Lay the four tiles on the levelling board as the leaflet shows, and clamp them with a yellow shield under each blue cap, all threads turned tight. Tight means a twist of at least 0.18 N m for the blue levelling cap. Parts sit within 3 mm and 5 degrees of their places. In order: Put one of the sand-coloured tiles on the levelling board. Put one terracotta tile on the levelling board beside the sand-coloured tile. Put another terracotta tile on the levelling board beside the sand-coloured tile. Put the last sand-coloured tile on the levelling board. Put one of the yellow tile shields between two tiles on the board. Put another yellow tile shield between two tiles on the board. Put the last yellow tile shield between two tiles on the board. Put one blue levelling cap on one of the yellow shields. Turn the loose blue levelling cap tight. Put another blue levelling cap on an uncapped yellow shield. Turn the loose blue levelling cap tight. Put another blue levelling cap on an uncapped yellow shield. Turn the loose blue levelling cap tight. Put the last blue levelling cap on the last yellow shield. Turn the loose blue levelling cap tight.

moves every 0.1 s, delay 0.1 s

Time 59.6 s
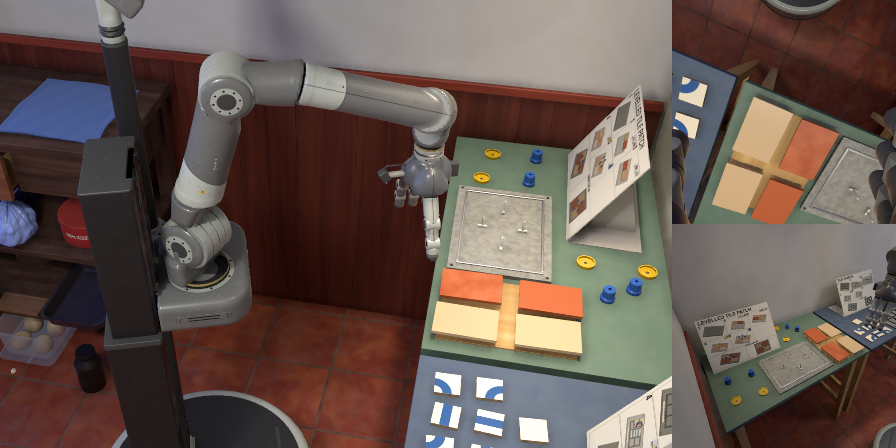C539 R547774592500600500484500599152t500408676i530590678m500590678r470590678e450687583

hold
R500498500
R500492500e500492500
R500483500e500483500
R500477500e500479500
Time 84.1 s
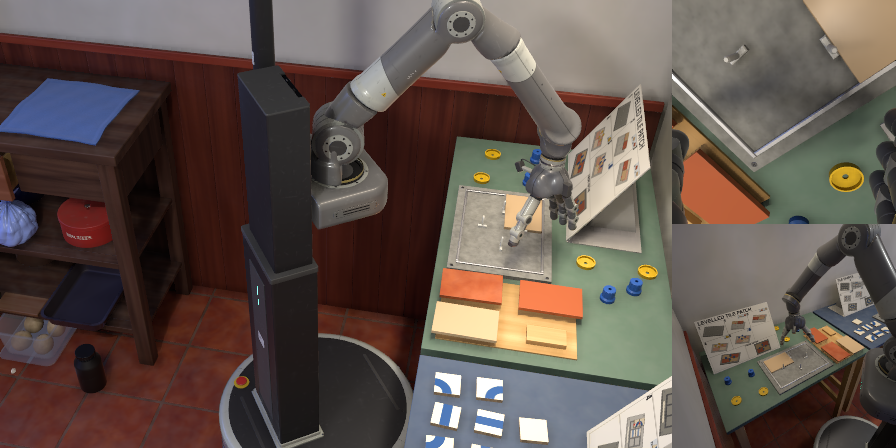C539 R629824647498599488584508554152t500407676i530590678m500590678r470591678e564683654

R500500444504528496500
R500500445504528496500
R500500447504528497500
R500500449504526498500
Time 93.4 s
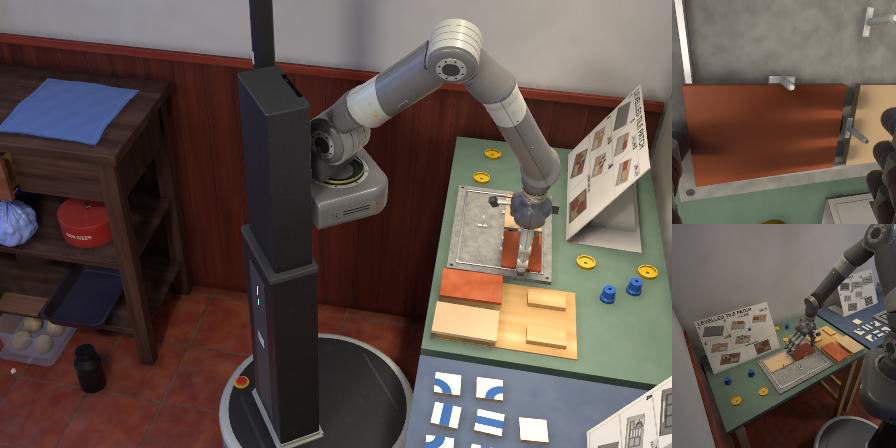C539 R620833650505597524520476595152t500409675i530588678m500588678r470588678e559687619

R501500505
hold
hold
hold
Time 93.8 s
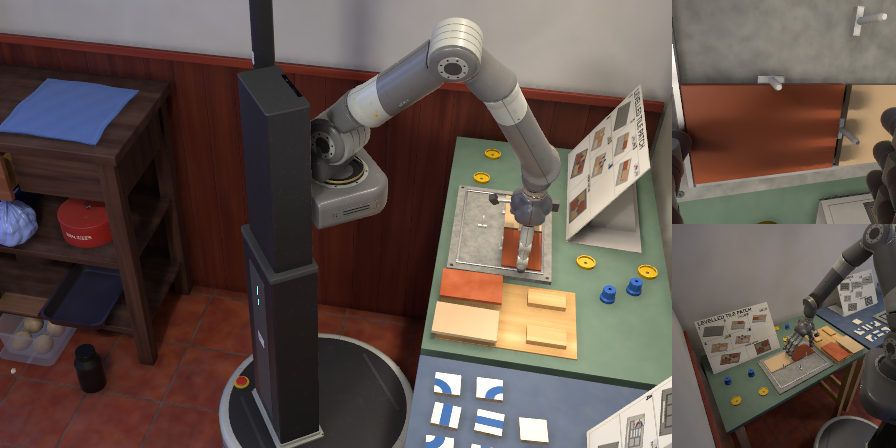C539 R621833652505597524520476595152t500409676i530588678m500588678r470588678e559687620

R500493499t500498501i500503500m500503500r500503500
R499486497
R494481493499505502500t500499500r500502500
R489481489499511503500
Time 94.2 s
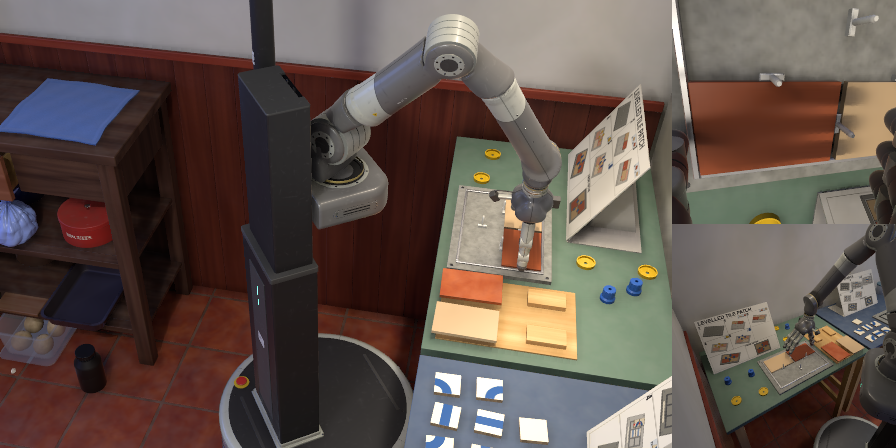C539 R620829651505597523521476595152t500407676i530591678m500591678r470591678e557686620

R484487484498518505500
R479495479497524506500t500499499
R478499478497527506500
R477500478497528506500
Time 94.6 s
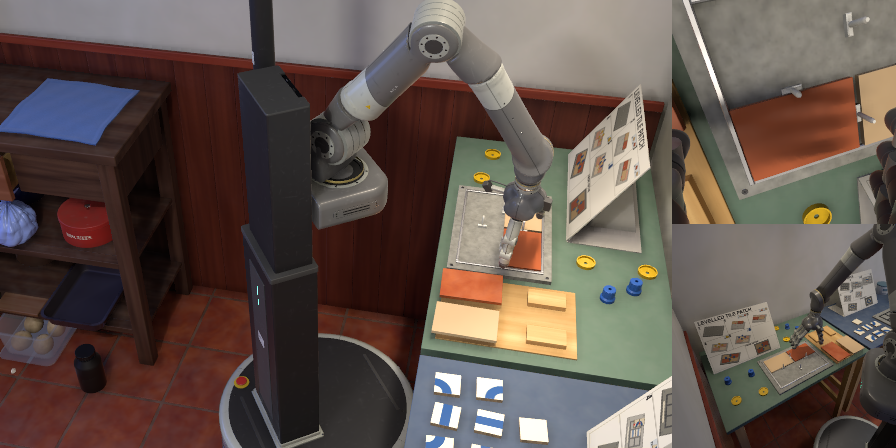C539 R613824643505598518551482584152t500408676i530591678m500591678r470591678e550679625

R476500478497528506500
R476500478496528506500
R476499478496527505500
R476499477496528504500
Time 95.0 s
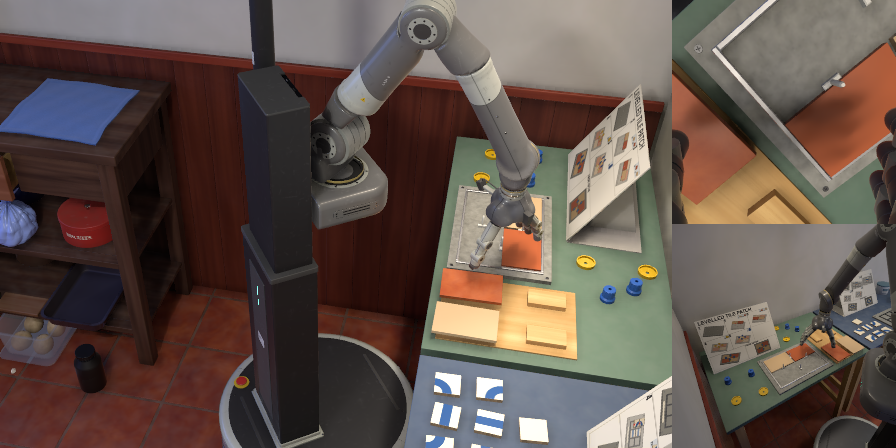C539 R602825633503599512583491555152t500407676i530591678m500591678r470591678e545675630

R476500477496528504500
R477500478496527503500
R478500479496527503500
R478500480496526503500
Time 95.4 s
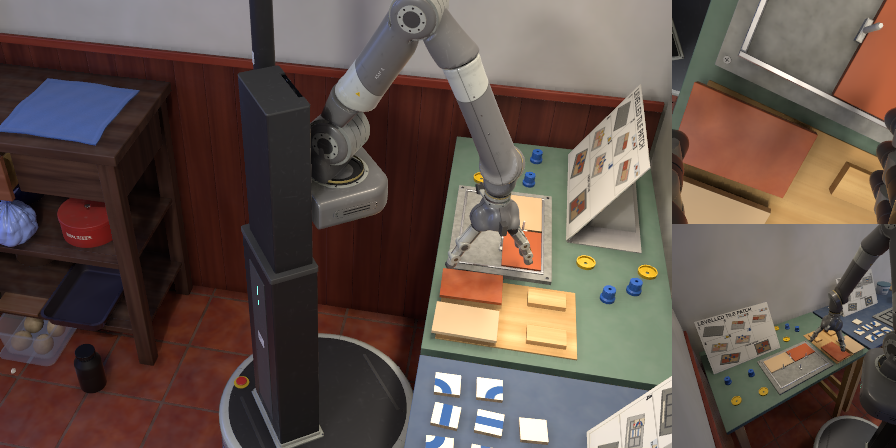C539 R592824623502600505599497515152t500407676i530591678m500591678r470591678e541671634

R481503482496522502500
R485507486497517501500
R491511492498510501500
R497513497
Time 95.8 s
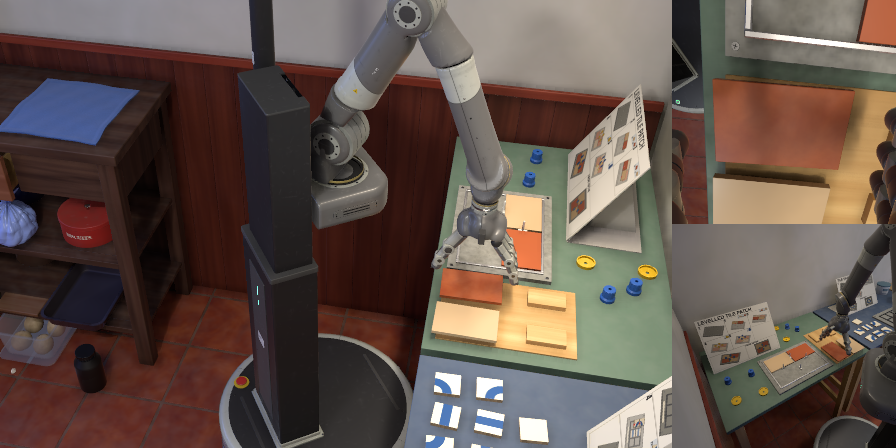C539 R584827615501600501599499483152t500407676i530591678m500591678r470591678e540671636

R500509499499500500500
R500503500
R499500500500500500500
hold
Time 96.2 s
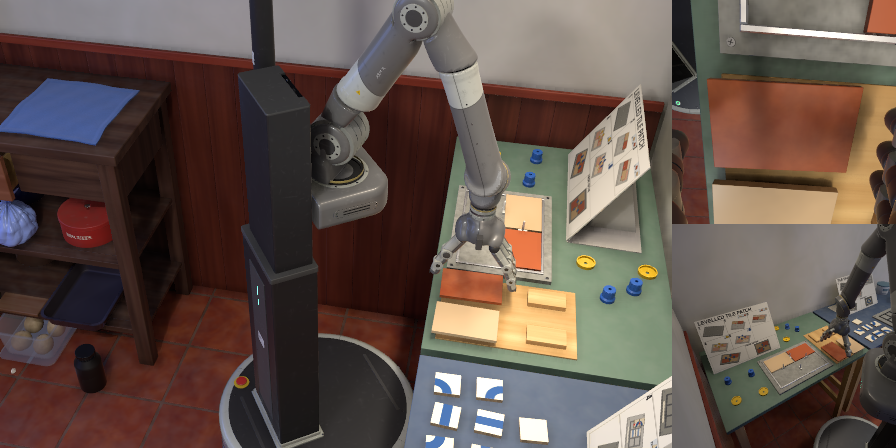C539 R584830615501600500598499482152t500407676i530591678m500591678r470591678e543672635

R501501500
R501505501
R500510501
R500515500
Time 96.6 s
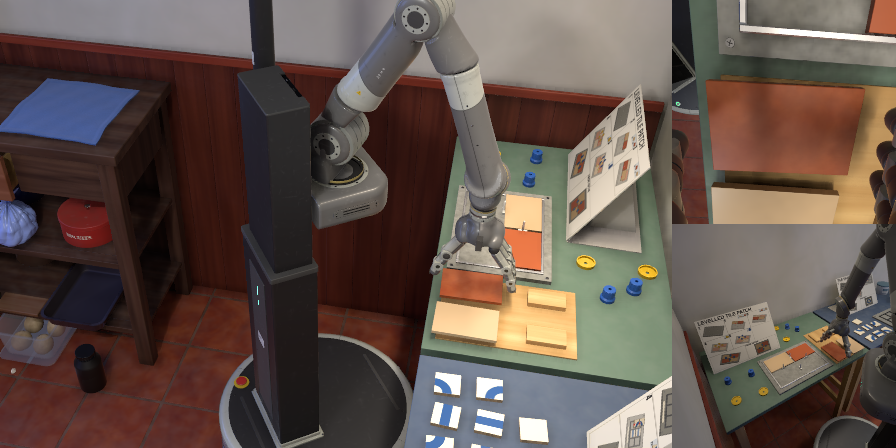C539 R584831615500600500598500482152t500407676i530591678m500591678r470591678e544673635

R500517499
R500515500
R500510500
R500505500
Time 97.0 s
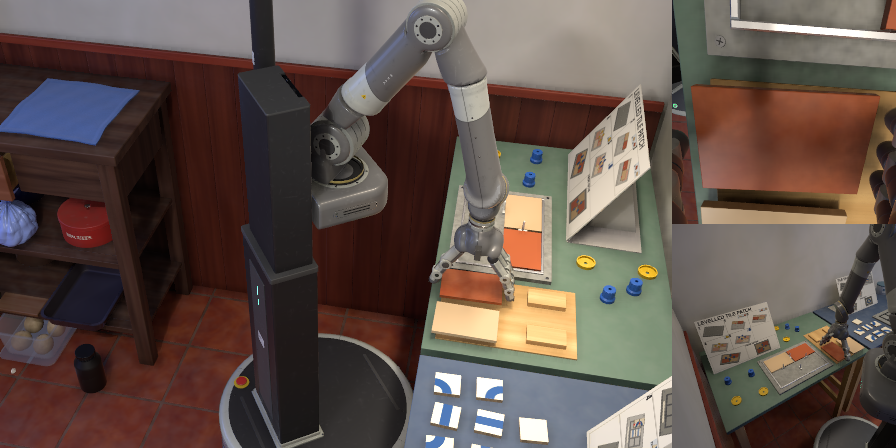C539 R584838615500600500598500482152t500407676i530591678m500591678r470591678e550677632

hold
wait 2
Rt500509500i500491500m500491500r500491500
Rt500512500i500488500m500488500r500487500
Ri500490499m500490499
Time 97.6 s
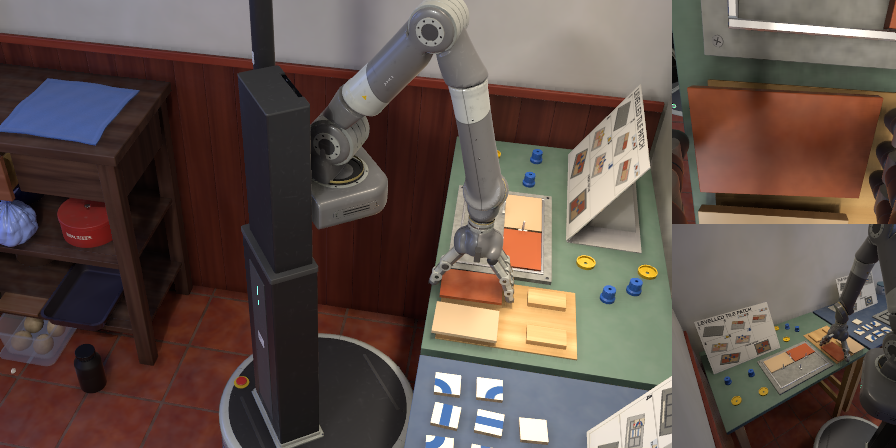C539 R584839615500600500598500482152t500409676i530589679m500589679r470589679e551678631

Rt500501501i500503500m500503500r500503500
Rt500513505i500498502m500499502r500499502
Rt500525507i500491504m500491504r500491504
Rt500529506i500486504m500486504r500486504
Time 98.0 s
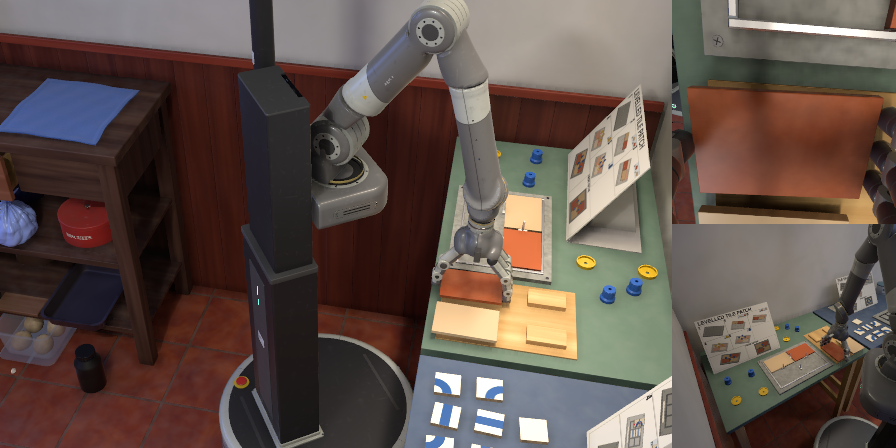C539 R584839615500600500598500482147t500415676i530584679m500584679r470584679e551678631

hold
Rt500529504i500485503m500485503r500484503
Ri500485503r500485503
R500496500
R500489500
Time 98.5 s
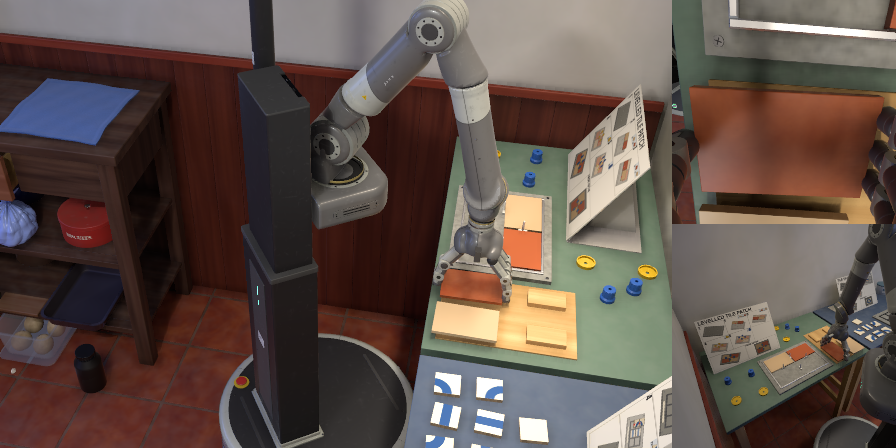C539 R584839615500600500598500482142t500417677i530582679m500582679r470582679e551678631

R500479502
R501470506500498499500
R504470519500491500500
R509480538500481500500
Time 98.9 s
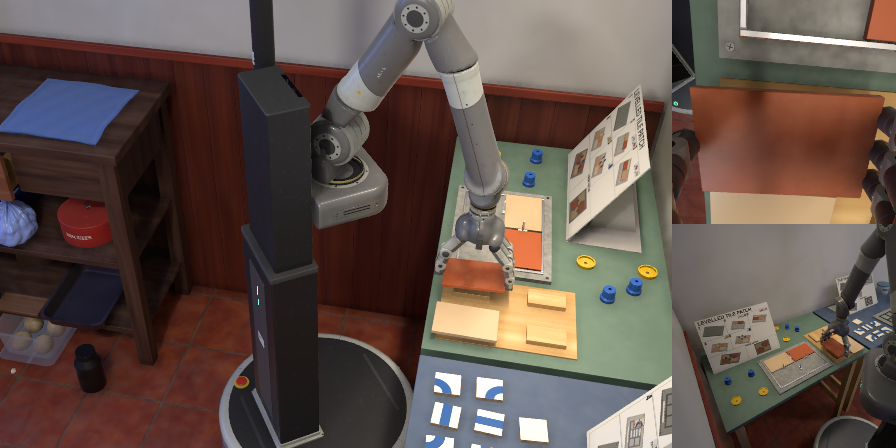C539 R584828617501600500599498485142t500417677i530583679m500583679r470582679e544672635

R513490552500474500500
R514496557500471500500
R513498558500470500500
R513499558501471500500e508503512
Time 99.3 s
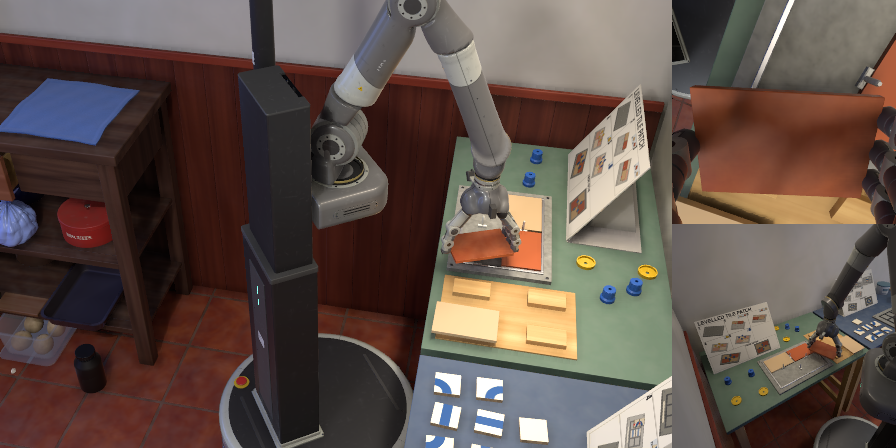C539 R590825640501600500597499525142t500417677i530583679m500583679r470582679e540669644

R514500559501471500500e510504510
R514500558501471500500e512506513
R514499558501470500500
R513499559501470499500
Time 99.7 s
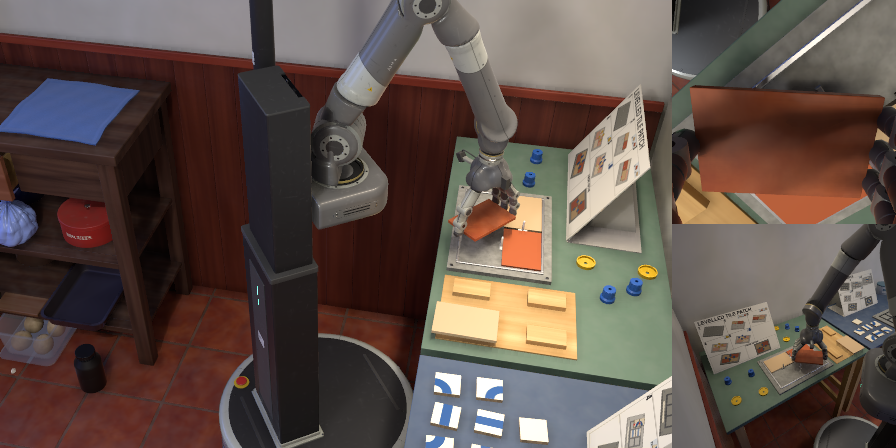C539 R596825666501600501575499566142t500417677i530583679m500583679r470582679e545671651

R513499558502471499500
R513499556502472499500
R513500550501475499500
R510502542501479499500
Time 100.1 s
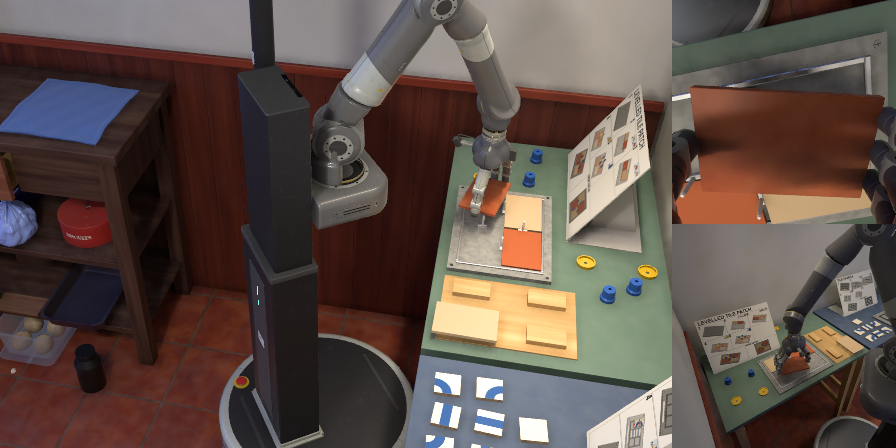C539 R601825691501600502539498592142t500417677i530583679m500583679r470582679e551674658

R507505530501485499500
R504509516501492500500
R501509506
hold
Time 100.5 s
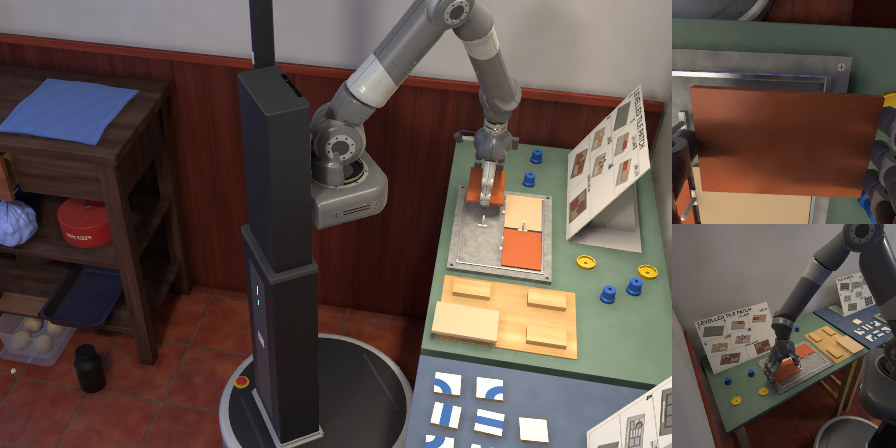C539 R604828703500600503521497598142t500417677i530583679m500583679r470582679e558679663

R500499499500500499500
hold
hold
R500504500
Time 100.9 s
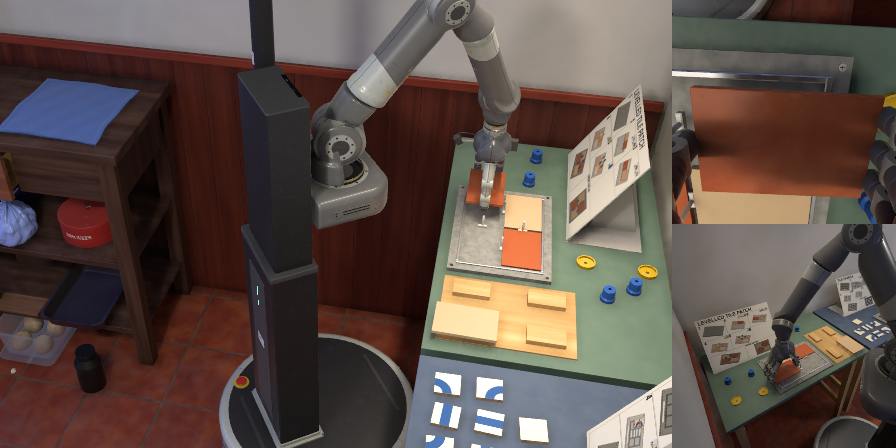C539 R604829703501600503521497598142t500417677i530583679m500583679r470582679e558680663

R500508499
R500512499
R501514499500499500500
R501514499
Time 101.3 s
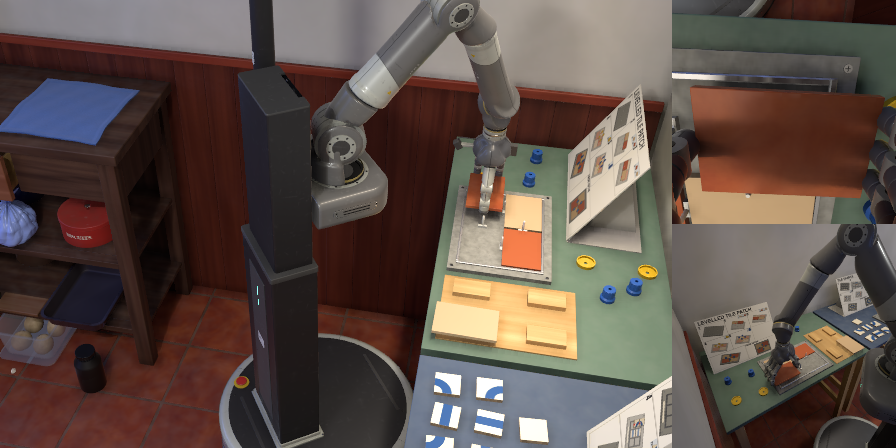C539 R604833703501600503520497598142t500417677i530583679m500583679r470582679e561681664

R501513500
R500510500
R500506500
R500502500
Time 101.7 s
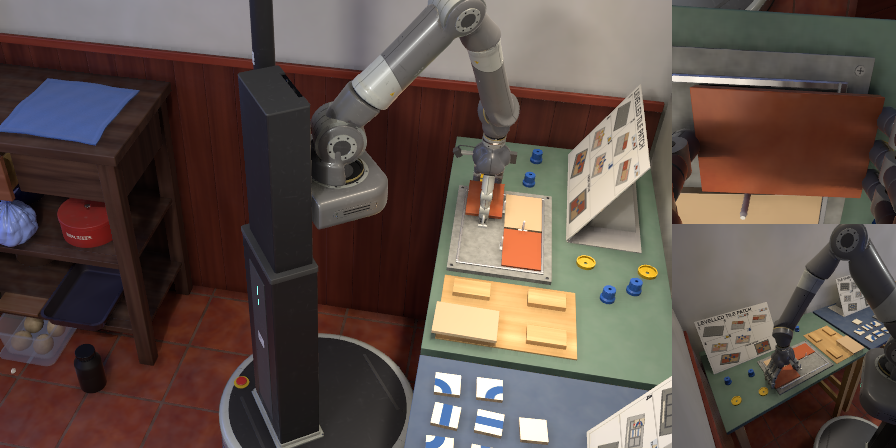C539 R604839702501600503520497598142t500417677i530583679m500583679r470582679e565685666

hold
hold
R500501499t500514503i500492502m500492502r500492502
Rt500499500i500500501m500500501r500500501
Rt500499500i500502500m500502500r500502500
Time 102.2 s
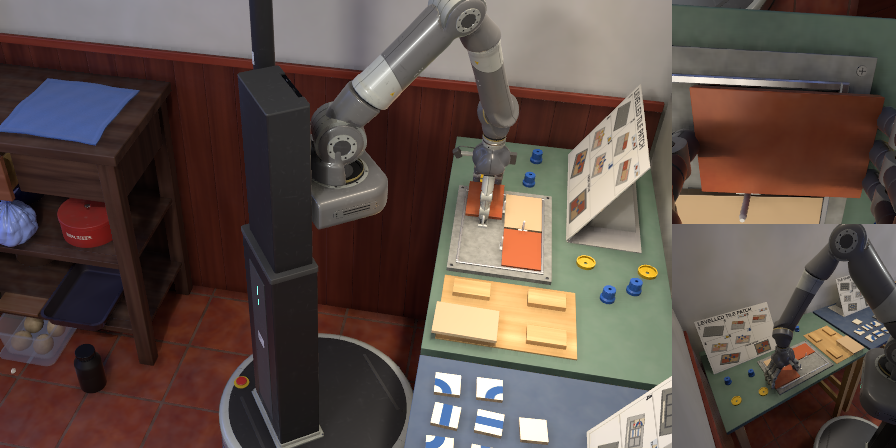C539 R604839702501600502520498598143t500417677i530583679m500583679r470583679e565685667

R500500500t500498500i500503500m500503500r500503500
Rt500498500
hold
Ri500499500m500499500
Rt500499501i500499500m500499500r500499500
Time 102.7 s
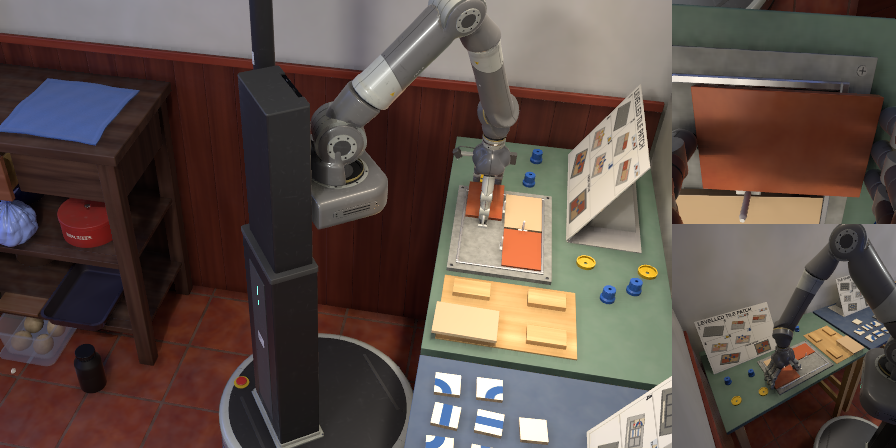C539 R604839702501600502520498598150t500414677i530586679m500586679r470586679e565686667

R500498500498500501500
R500494502493500502500
R501491504489500502500
R501489505487500502500t500499500m500501500r500501500
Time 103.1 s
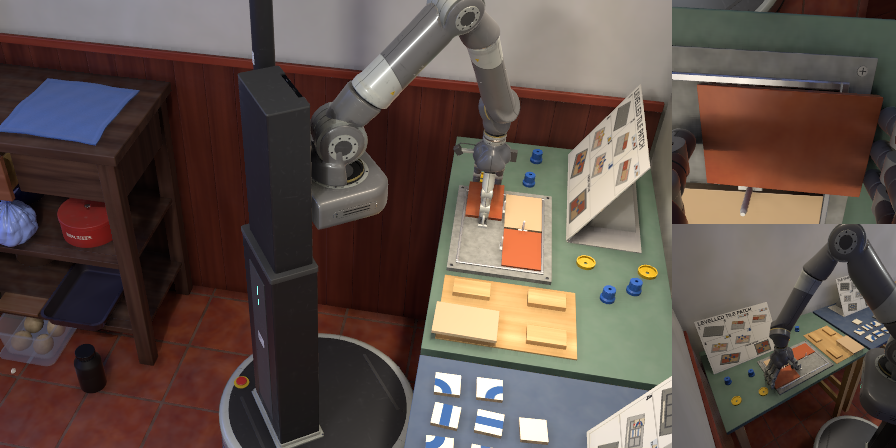C539 R604837703499600495520505598150t500412678i530585679m500585679r470585679e565685669

R500490504488500503500t500498499i500502500m500502500r500502500
R500492502491500502500i500502499m500502499r500502499
R500495500494500501500
R500496499495500501500t500499499r500501499
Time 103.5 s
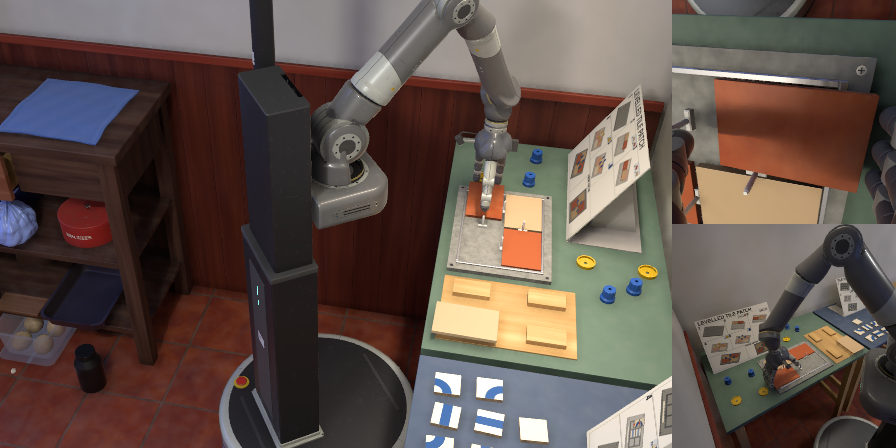C539 R604833704496598480519520596152t500411677i530587679m500587679r470587679e563686678

R499498495496500501500t500499499i500501500m500501500
R497499489r500501500
R497499486
R497500486
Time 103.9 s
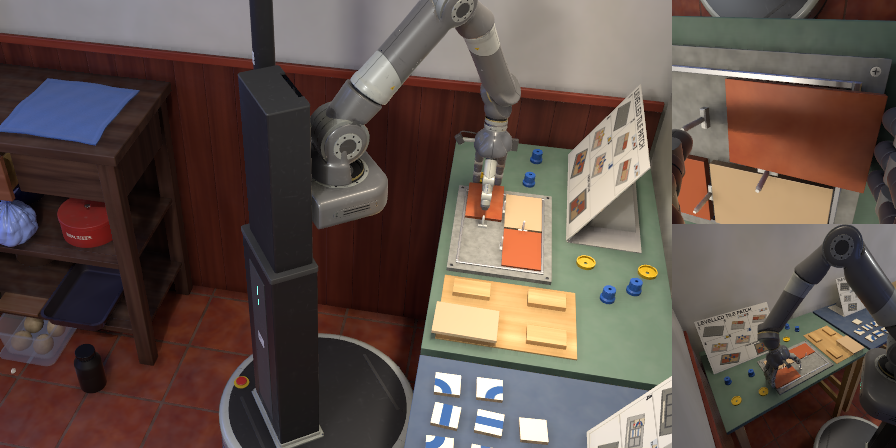C539 R604833700495597476519524595152t500410676i530589678m500589678r470589678e562686679

R498500488
R498500491
R498500492
R499500494m500498500r500498501
